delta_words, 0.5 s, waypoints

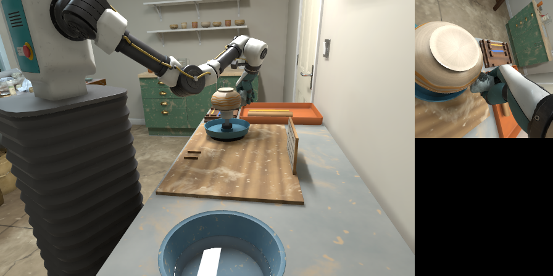R 162 268 1102, 23 97 -10, -51 21 84, 0, tips 15 47 121, 22 59 125, 4 56 125, -13 51 122, -28 54 109. Base. Camera 412, -2 36 93, 100 5 0

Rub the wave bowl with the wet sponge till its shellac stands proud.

R left 34 down 26 away 28 tipnear 5 ccw 11 tipleft 5t504518491i498484494m501492496 B500500500
